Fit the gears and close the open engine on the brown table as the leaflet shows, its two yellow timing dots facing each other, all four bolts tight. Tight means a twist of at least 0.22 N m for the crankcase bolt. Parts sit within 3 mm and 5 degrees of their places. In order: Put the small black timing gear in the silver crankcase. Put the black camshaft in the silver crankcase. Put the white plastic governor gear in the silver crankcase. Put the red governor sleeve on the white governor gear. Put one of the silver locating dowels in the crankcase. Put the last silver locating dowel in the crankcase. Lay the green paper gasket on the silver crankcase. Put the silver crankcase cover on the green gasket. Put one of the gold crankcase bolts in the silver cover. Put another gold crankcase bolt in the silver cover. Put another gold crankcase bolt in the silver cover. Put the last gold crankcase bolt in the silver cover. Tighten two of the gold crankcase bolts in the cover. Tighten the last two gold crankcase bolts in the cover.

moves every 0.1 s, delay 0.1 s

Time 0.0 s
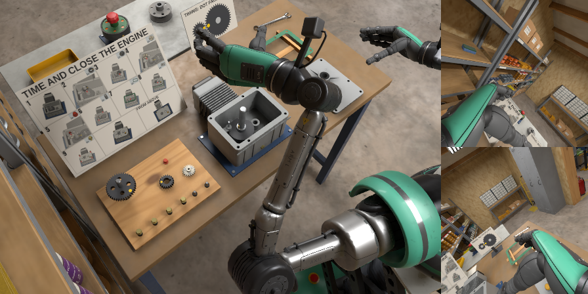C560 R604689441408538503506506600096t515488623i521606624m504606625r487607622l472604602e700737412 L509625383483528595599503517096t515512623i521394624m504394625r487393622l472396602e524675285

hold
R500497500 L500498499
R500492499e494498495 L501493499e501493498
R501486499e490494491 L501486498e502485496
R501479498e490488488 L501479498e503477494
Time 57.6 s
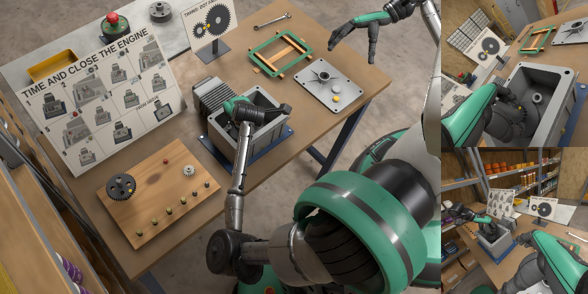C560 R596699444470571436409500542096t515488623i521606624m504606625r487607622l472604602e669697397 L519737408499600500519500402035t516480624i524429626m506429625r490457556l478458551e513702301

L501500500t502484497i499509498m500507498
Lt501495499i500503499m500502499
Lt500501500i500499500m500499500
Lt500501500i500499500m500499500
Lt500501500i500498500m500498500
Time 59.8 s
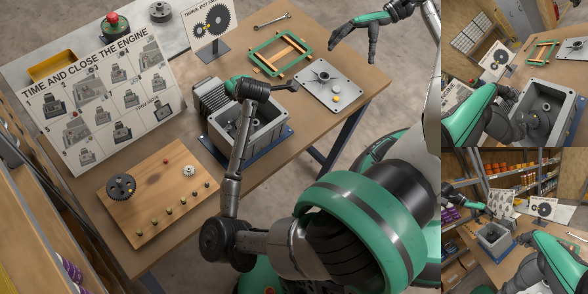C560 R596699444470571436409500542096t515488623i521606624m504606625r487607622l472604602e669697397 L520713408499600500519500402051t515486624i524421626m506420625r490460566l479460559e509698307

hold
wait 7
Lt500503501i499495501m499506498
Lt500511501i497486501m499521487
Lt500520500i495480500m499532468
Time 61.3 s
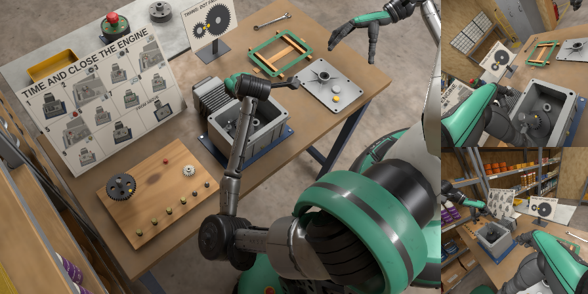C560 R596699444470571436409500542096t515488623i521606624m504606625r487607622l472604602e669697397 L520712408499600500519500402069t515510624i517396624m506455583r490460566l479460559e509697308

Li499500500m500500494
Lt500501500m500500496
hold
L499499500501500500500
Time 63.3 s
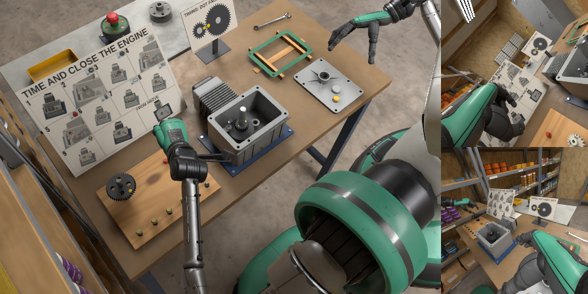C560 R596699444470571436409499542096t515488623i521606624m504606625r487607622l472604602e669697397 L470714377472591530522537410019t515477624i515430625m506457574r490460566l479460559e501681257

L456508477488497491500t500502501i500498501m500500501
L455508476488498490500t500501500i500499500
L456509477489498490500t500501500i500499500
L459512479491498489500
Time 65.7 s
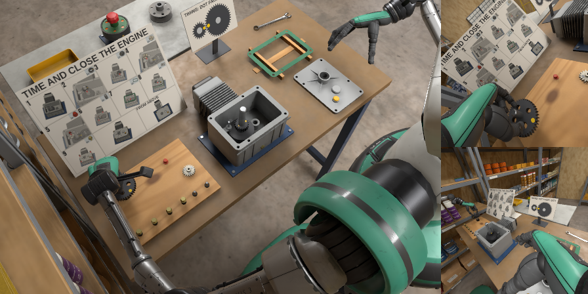C560 R596699444470571436409500542096t515488623i521606624m504606625r487607622l472604602e669697397 L435735356500600500535500406019t515477624i515429625m506456575r490460566l479460559e493677267

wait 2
L500499499
L501498499t500497500i500502500
Lt500495500i500504500
Lt500495500
Lt500495500i500504500
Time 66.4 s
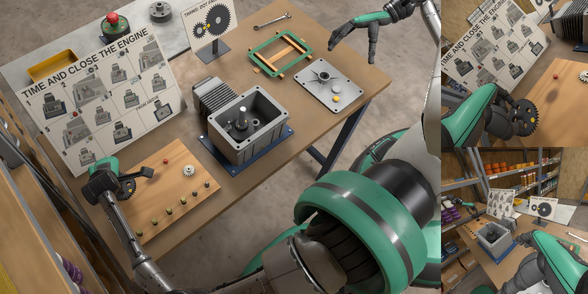C560 R596699444470571436409500542096t515488623i521606624m504606625r487607622l472604602e669697397 L435735356500600500535500406014t515473624i516432625m506456575r490460566l479460559e493676267

Lt500496500i500504500
L500500500t500496500i500504500
Lt500496500i500504500
Lt500496500i500504500
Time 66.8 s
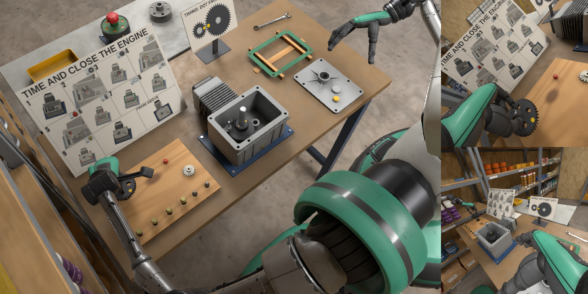C560 R596699444470571436409500542096t515488623i521606624m504606625r487607622l472604602e669697397 L435735356500600500535500406006t515468624i516437625m506456575r490460566l479460559e493676267

Lt500496500i500505500
Lt500496500i500505500
Lt500499500i500501500
Lt500495498i501505498m500500499
Lt501491497i502509497m500500497r500500497l500500497
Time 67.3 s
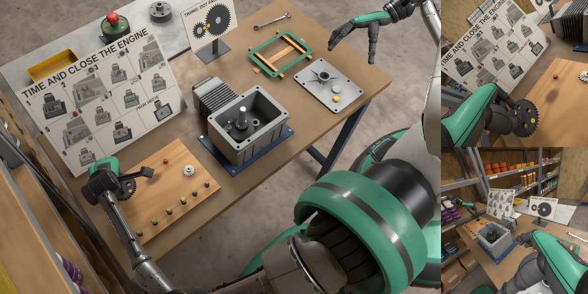C560 R596699444470571436409500542096t515488623i521606624m504606625r487607622l472604602e669697397 L435735356500600500535500406002t515465625i516440626m506456574r490460566l479460559e493676267

Lt501490497i502510497
Li501510497m500500497r500500497
Lm500500497r500500497l501500498
Lm500500497l501499498
Lt501490497m500500497r500500497l500499498
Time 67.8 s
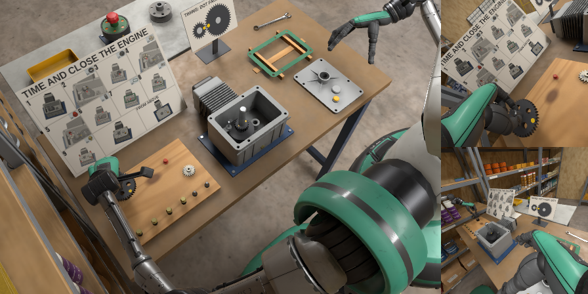C560 R596699444470571436409500542096t515488623i521606624m504606625r487607622l472604602e669697397 L435735356500600500535500406001t515465624i516441625m506456570r490460561l479460555e493676267

hold
Lm500500497r500499497l500500498
hold
Lm500500497l500499498
Lm500500497r499499498
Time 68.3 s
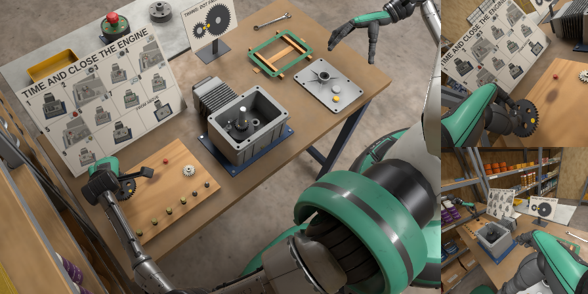C560 R596699444470571436409500542096t515488623i521606624m504606625r487607622l472604602e669697397 L435735356500600500535500406001t515464624i516441625m506456566r491459558l479459553e493676267

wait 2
Lm500499499r500498499l500500499
hold
Lt500495498i501505498r500499500
Lt500499500i500501500m500501501r500501500l500500501
Lt500501500i500499500
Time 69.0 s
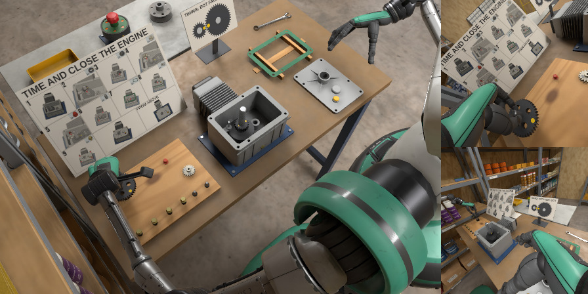C560 R596699444470571436409500542096t515488623i521606624m504606625r487607622l472604602e669697397 L435735356500600500535500406003t515465624i516440625m507455563r490457556l478458551e493676267

Lt500502500i500499500r500501500
Lt500502500i500498500
Lt500503500i499498500
Lt500503500i499497500
hold
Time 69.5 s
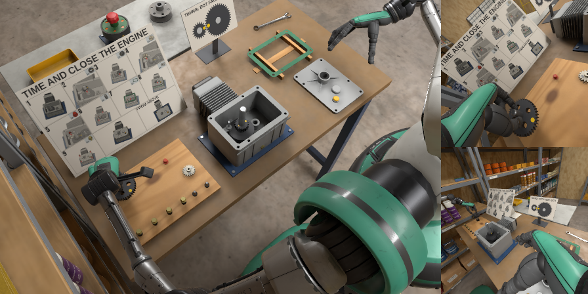C560 R596699444470571436409500542096t515488623i521606624m504606625r487607622l472604602e669697397 L435735356500600500535500406007t515469624i515437626m507456564r490458556l478458552e493676267

Lt500502500m500500502r500501502l501500501
Lm500501505r500501504l501502503
Lm500501504l500501503
L499500500m500502504r500501506l501502503
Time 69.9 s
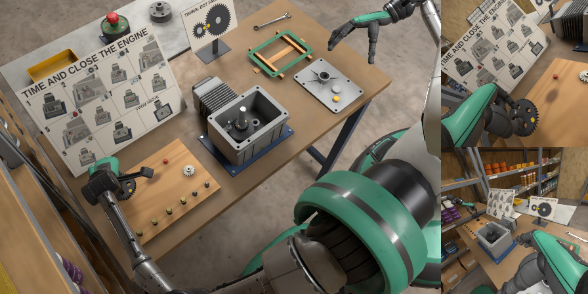C560 R596699444470571436409500542096t515488623i521606624m504606625r487607622l472604602e669697397 L435735356500600500535500406009t515470624i515435626m507457567r490459559l478460554e493676267

L498500499t500495500i501506500m499500507r500500507l501501505
Lr500500505
L500499500t500495500i501507500l500500503
Li500501499m500499501
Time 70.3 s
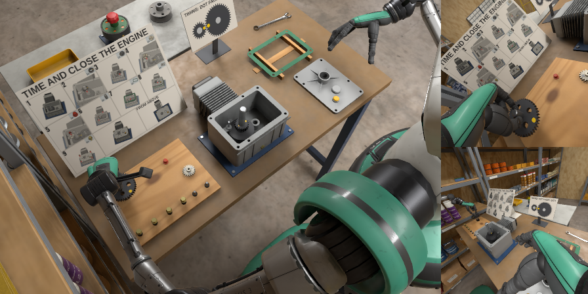C560 R596699444470571436409500542096t515488623i521606624m504606625r487607622l472604602e669697397 L435735356500600500535500406003t515467625i516440626m506457574r490460566l479461559e493676267

Lt500496499i500506498m500500499
Lt501492497i501510497m500500497r500500497l500500498
Lt501490497i502511497l501500497
Lt501489497i502511497m500500497r500500497
Lm500500497r500500497l501499497
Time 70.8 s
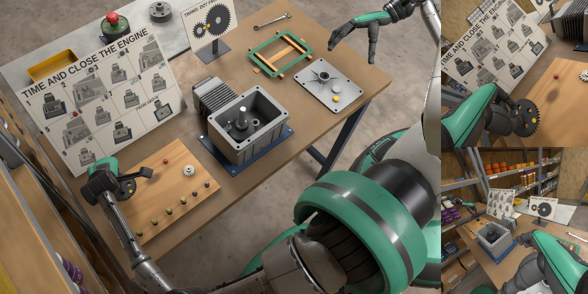C560 R596699444470571436409500542096t515488623i521606624m504606625r487607622l472604602e669697397 L435735356500600500535500406002t515466624i516442626m506457572r490460564l479461558e493676267

Lm500500497r500500497
Lm500500497r500500497l500500498
Lm500500497r500500497l500500498
hold
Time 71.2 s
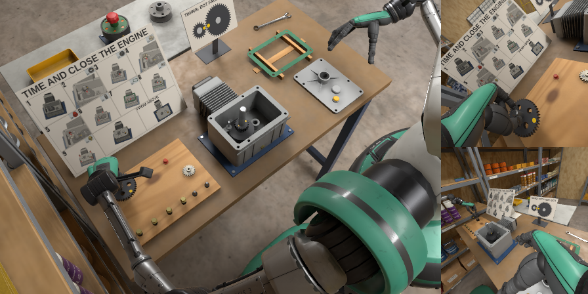C560 R596699444470571436409500542096t515488623i521606624m504606625r487607622l472604602e669697397 L435735356500600500535500406002t515466624i516442626m506456568r490460560l479460554e493676267

Lm500500497r500499498l500499498
hold
Lm500500497r499499498l500499498
hold
hold
